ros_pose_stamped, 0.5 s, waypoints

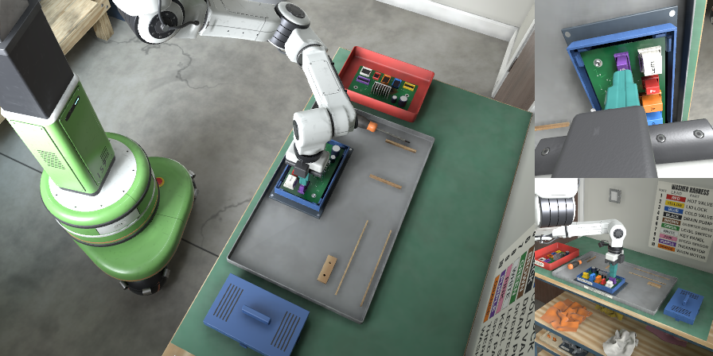R 701 -95 76, 0 0 -100, -98 21 0, 0. Base. Camera 770 -750 1187, -13 49 -86, 97 24 -1
pose: {position: {x: 0.7014, y: -0.0950, z: 0.0761}, orientation: {x: 0.628, y: -0.778, z: -0.003, w: 0.000}}
gripper: {position: 0.0000}
base: {forward: 0.0000, left: 0.0000, turn_left: 0.000}

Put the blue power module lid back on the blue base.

pose: {position: {x: 0.6893, y: -0.2188, z: 0.0923}, orientation: {x: 0.810, y: -0.586, z: 0.000, w: 0.000}}
gripper: {position: 0.0360}
base: {forward: -0.0001, left: 0.0000, turn_left: 0.000}
